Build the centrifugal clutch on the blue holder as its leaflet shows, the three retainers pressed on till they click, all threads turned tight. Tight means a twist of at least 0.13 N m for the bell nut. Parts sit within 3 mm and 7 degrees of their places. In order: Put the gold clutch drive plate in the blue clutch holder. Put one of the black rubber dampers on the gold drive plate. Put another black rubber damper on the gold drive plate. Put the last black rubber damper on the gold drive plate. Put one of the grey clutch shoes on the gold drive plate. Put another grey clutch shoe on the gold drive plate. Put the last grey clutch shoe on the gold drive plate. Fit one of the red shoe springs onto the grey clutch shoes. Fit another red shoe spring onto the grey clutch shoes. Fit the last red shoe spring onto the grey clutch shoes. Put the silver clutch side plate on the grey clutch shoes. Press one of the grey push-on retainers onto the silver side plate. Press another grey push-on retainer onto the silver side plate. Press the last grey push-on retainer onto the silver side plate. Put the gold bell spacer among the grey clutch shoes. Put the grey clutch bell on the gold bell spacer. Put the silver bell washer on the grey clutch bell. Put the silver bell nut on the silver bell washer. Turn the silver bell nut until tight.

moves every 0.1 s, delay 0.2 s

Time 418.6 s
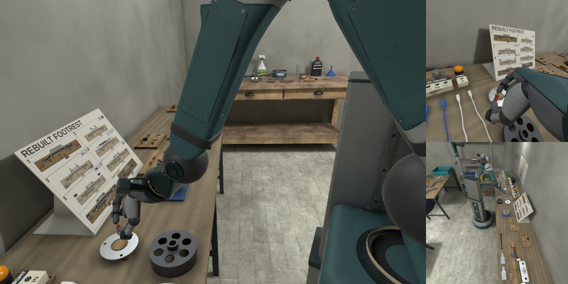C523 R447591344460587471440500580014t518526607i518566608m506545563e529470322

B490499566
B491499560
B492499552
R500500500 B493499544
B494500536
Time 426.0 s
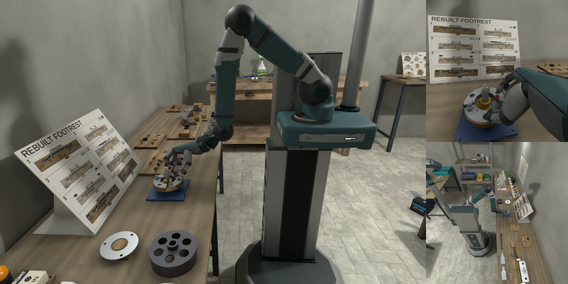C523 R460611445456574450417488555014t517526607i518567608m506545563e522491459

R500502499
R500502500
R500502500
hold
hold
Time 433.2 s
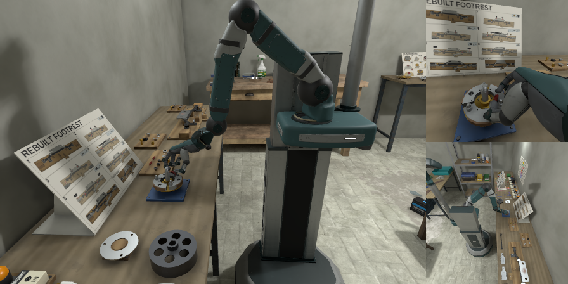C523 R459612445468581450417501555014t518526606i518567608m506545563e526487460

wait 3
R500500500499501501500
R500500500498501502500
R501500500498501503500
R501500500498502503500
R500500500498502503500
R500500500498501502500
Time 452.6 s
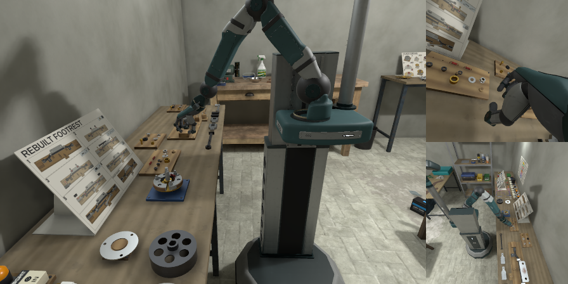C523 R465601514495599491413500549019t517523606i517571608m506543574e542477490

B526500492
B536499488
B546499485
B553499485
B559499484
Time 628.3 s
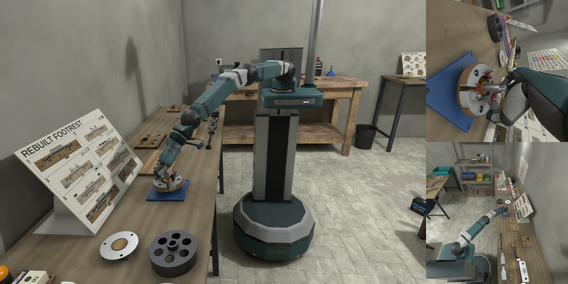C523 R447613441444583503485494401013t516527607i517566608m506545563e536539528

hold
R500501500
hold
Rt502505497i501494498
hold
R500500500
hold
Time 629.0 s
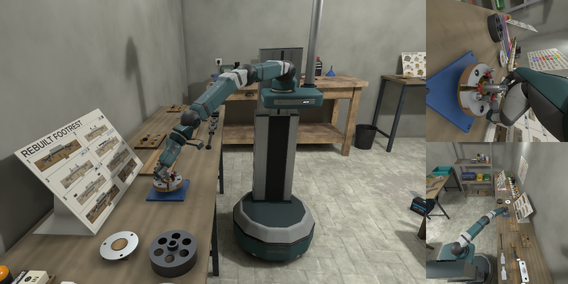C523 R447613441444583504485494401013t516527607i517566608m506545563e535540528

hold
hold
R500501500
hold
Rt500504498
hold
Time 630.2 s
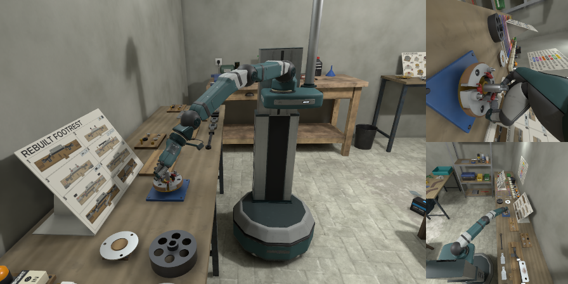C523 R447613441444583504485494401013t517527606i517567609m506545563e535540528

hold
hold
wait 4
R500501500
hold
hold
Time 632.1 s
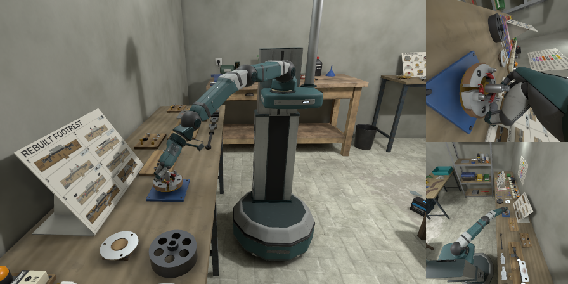C523 R447614441444583503485494401019t517523606i517571608m506544567e536540528

Rm500499505
hold
Rm500500502
hold
R500495500
R500488500
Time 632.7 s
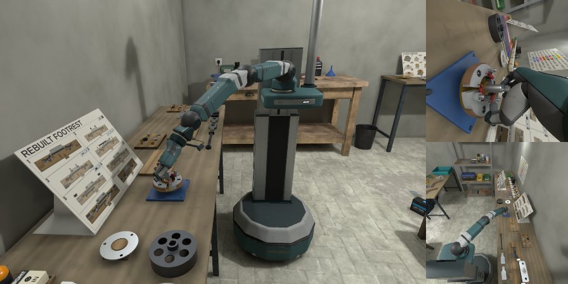C523 R447614441444583503485494401019t517523606i517571608m506544574e536540528

R501487500
R501493500
hold
hold
hold
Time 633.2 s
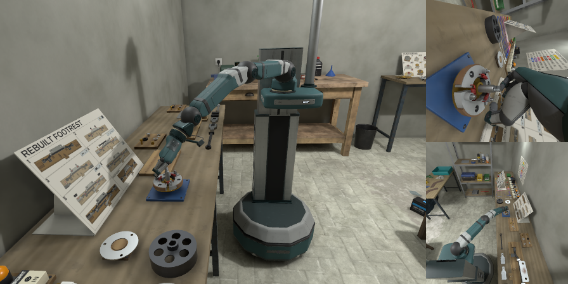C523 R448610441444583503485494401019t517523606i517571608m506544574e536537528

Rt500499501i500501502m500500501
Rt501495509i500508511m499501512
Rt502482517i501521517m498509532
Rt499472516i503528514m498538547
Rt500471508i504522506m499559538
Rt498481500i504510500m500553518
Rt498491498i502505498m500527502
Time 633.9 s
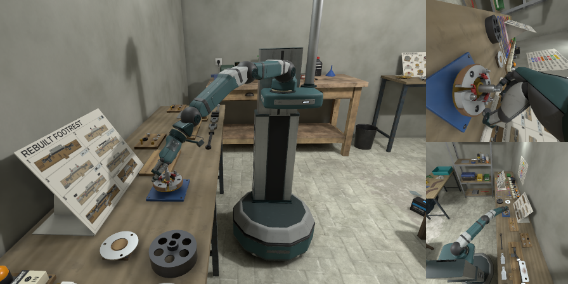C523 R448610441444583503485494401064t518501624i518597626m504563616e536537528

Ri501504499m500511499
hold
hold
R497494509497507494500
R494487518495514487500
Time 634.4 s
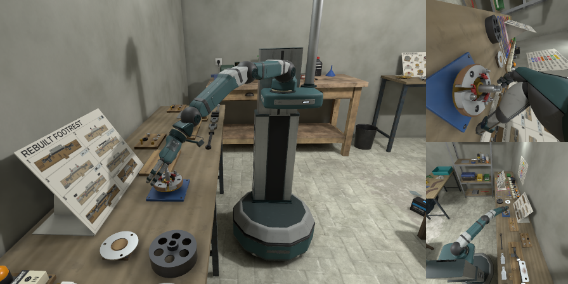C523 R448610441444583503485494401096t515488623i521606624m504606625e536537528

R491481526493520482500
R490479531491524480500
R489478534490527479500
R489479534491527479500
R490482529493524482500
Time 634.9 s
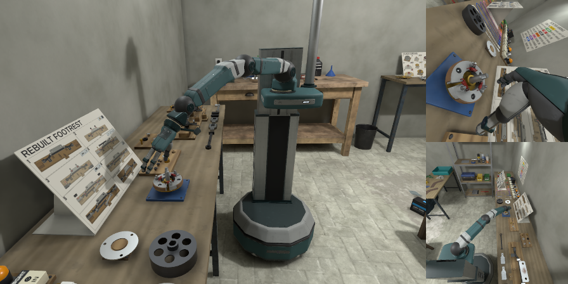C523 R445602453471595506452491413096t515488623i521606624m504606625e532526535

R492485523494519487500
R495490517496514491500
R496493512498509494500
R498497506499504497500
hold
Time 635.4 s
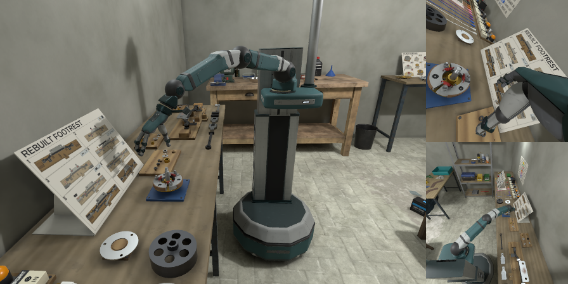C523 R442595465498600500422499437096t515488623i521606624m504606625e530521540

R500500501500500500500
hold
hold
B503500500
B511500500
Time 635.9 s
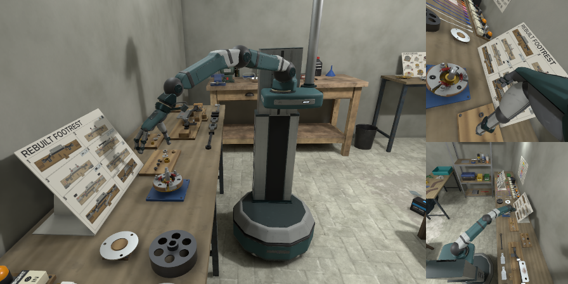C523 R441594466500600500421500439096t515488623i521606624m504606625e530521540

B522500500
B533500500
B542500500
B549500500
B556500501
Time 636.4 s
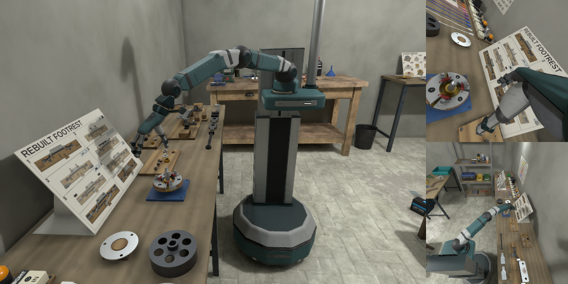C523 R440594453500600500421500439096t515488623i521606624m504606625e529521526

B562500501
B566500500
B568500500
B568500500
B567500501
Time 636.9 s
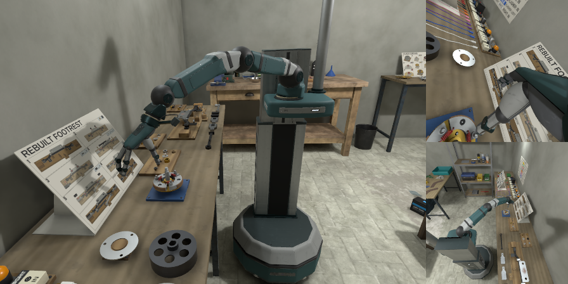C523 R438594420500600500421500439096t515488623i521606624m504606625e526521493

B564500501
B560500500
B554500500
B547500500
B538500500
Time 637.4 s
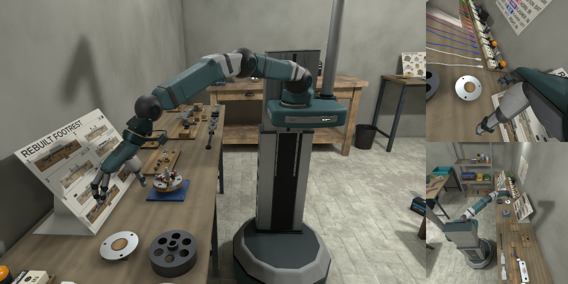C523 R435595386500600500421500438096t515488623i521606624m504606625e524521460

B528500500
R500499501 B518500500
B508500500
hold
hold
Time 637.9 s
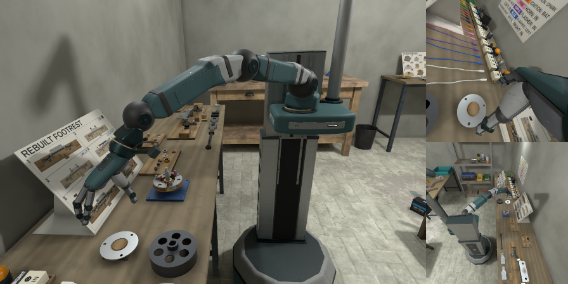C523 R434595372500600500421500438096t515488623i521606624m504606625e523521446

hold
hold
hold
hold
hold
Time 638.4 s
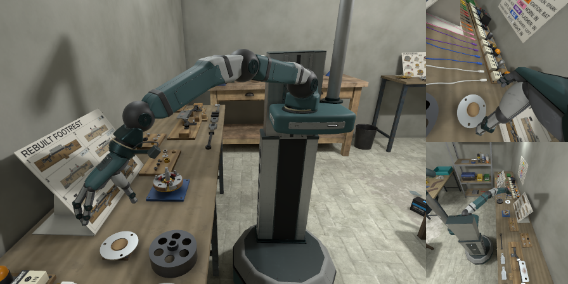C523 R434594373500600500421500438096t515488623i521606624m504606625e523521446

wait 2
R500510500
R501522500
R501533499
R501536499
R501534500
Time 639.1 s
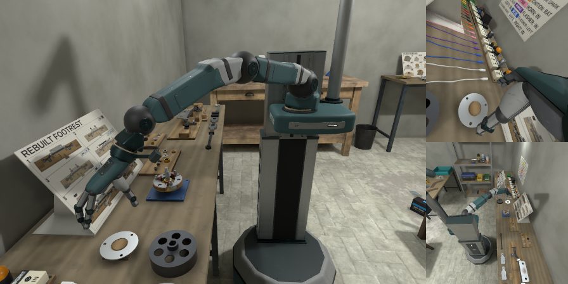C523 R435601373500600500421500438096t515488623i521606624m504606625e522525446

R500528500
R500520500
R500513500
R501506500
hold
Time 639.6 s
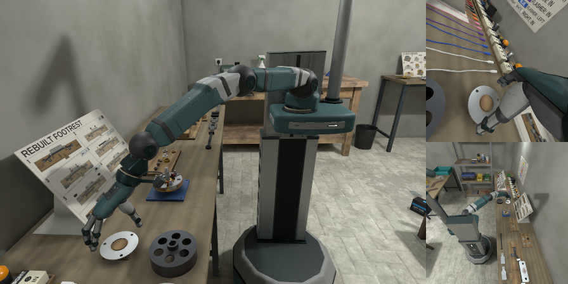C523 R435616372500600500421500438096t515488623i521606624m504606625e521534445

hold
hold
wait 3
R500504500
R500508500
R499511500
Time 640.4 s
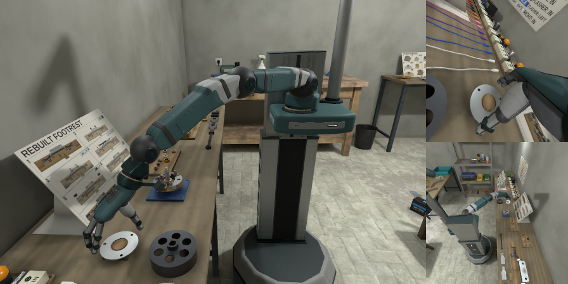C523 R435617372500600500421500438096t515488623i521606624m504606625e521534445

R499511500
R500509500
R500507500
hold
hold
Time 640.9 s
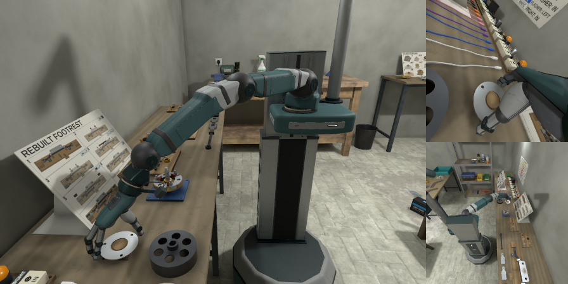C523 R435622372500600500421500438096t515488623i521606624m504606625e520538444

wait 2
Rt500511501i500492501m500491500
Rm500488500
Rt500509501i500493501
Rt500505501i500498500m500500501
Rt500509502i500494502m500498501
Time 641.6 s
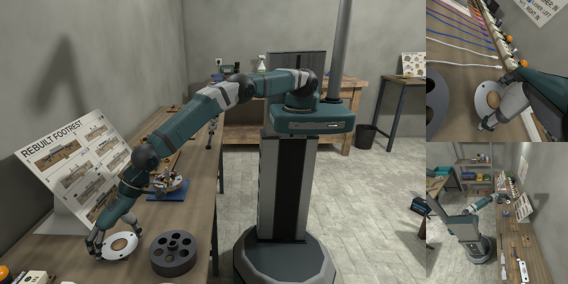C523 R435622372500600500421500438090t515495624i521600625m504600625e520539444

Rt500515502i500491502m500496500
Rt500518502i500489502m500494500
hold
Ri499490502
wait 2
R500498500
R501494501
R504486504
R509477509
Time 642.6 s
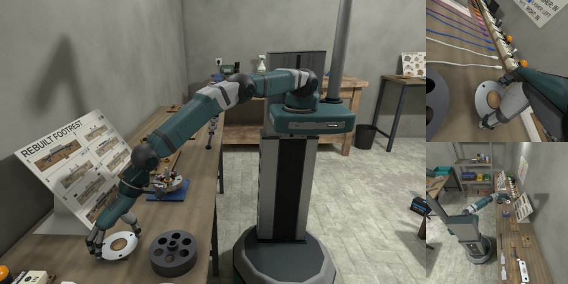C523 R435622373500600500421500438089t515496624i521600625m504600625e520537444

R515469515
R520465520
R522463522
R521464522501501499500
R518469519
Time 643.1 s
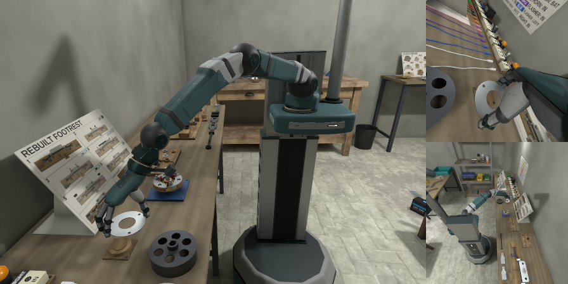C523 R443606381499600500421499439089t515496624i521600625m504600625e525511449

R515475516
R511482511
R507488507
R503495503
hold
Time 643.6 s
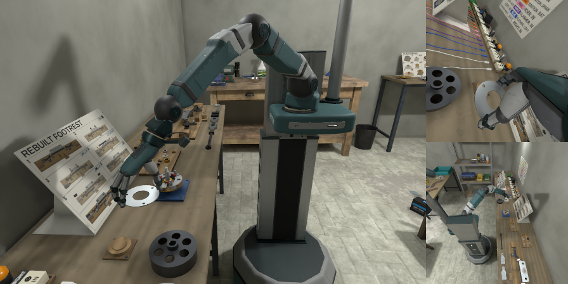C523 R450594388499600500421500439089t515496624i521600625m504600625e531497454

R500499500
hold
hold
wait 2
B497500500
B488500500
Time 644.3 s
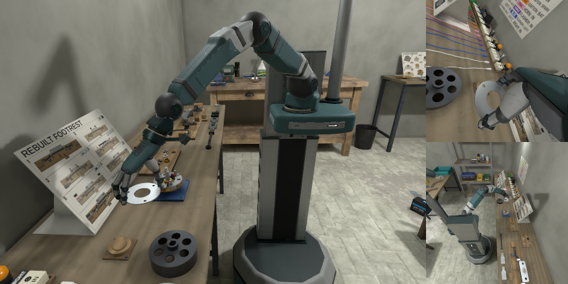C523 R450594389500600500421500439089t515496624i521600625m504600625e532496455

B475500501
B462500501
Rt499516502i499489502m502494501 B452500502
B444500502
B439500502
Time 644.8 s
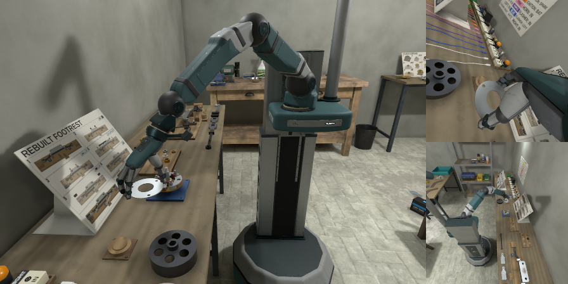C523 R451594398500600501421500439089t515496624i521600625m504600625e532496464

B437500502
B437500502
Rt501517502m500495500 B441500502
B448500502
B457500502
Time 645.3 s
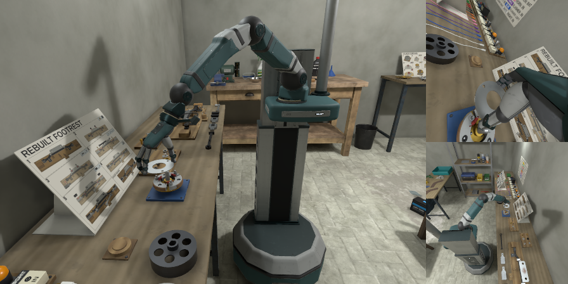C523 R455593433500600500421500439089t514495624i521600626m505600626e536496502

Rt502516501 B468500501
B482500500
hold
hold
hold
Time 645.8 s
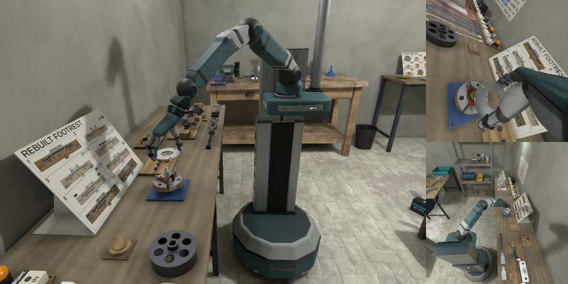C523 R456593450500600500421500438089t516495624i521600626m505600626e537496516

hold
R502499507499502499500
R503500510498504499500
R502500508
hold
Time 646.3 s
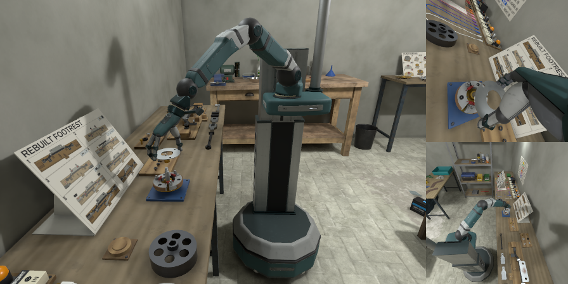C523 R456593450500600500421500439089t516495624i521600625m505600626e537495517

hold
hold
B501500500
B509500500
B523500500
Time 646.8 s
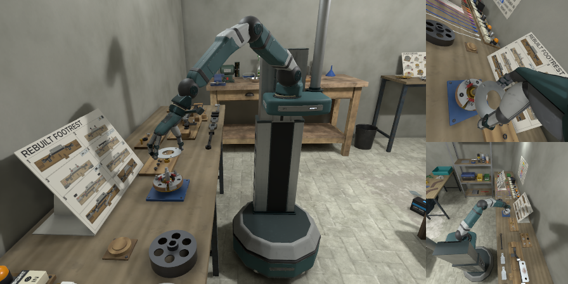C523 R457594452501600499419500441089t516495624i521600625m505600626e537494518

B532500500
B530500500
B517500500
hold
hold
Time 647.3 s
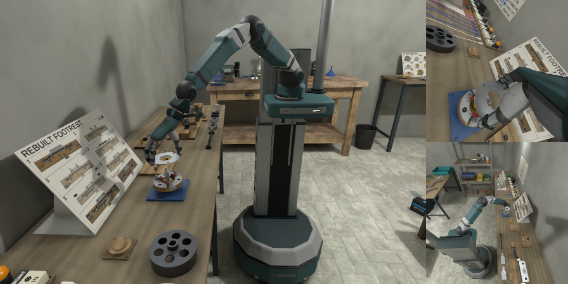C523 R456594439501600499419500441089t516495624i521600625m505600626e536494505

hold
hold
hold
hold
R500511500501499500500
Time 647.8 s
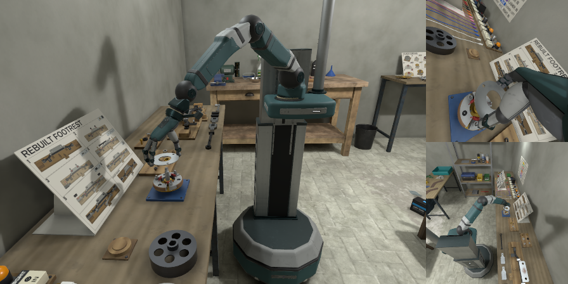C523 R456594439501600499419500441089t516495624i521600625m505600626e536494505

R501523499501498501500
R501529500501498501500
R500527500
R500522500
R500514500
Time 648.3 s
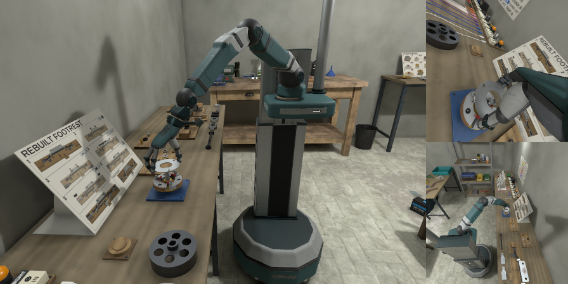C523 R456603440500600500421500439089t516495624i521600625m505600626e534500503

R500506500
hold
hold
hold
Rt499516502
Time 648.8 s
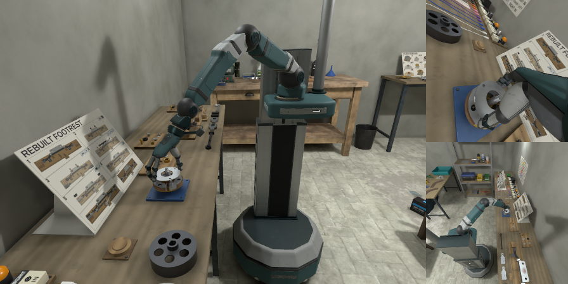C523 R456609439500600500421500439089t516495624i521600625m505600626e532502502

hold
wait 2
R501500501501498501500
R501501502
R500503502501498501500
R500505501
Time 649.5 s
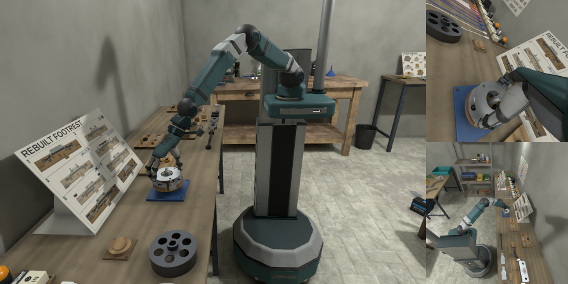C523 R456609440499600501422500438089t515495624i521600626m505600626e533502502

R500504500
R500502500
Rt502516502
hold
hold
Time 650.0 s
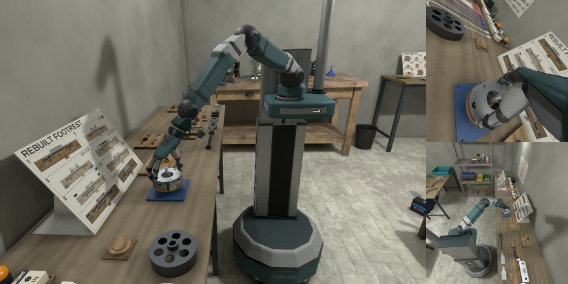C523 R456610440498600502422500437089t515495624i521600626m505600626e532503502

hold
R499501500
hold
R500501499
hold
R501499500
R501499500
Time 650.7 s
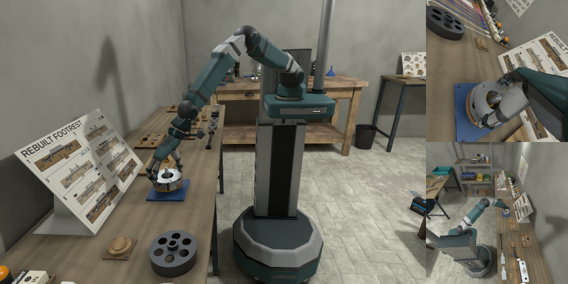C523 R456611440498600502422500437089t516495624i521600626m505600626e532503502

R501499500
R501500501
R501500502
R500500502
hold
R499500501
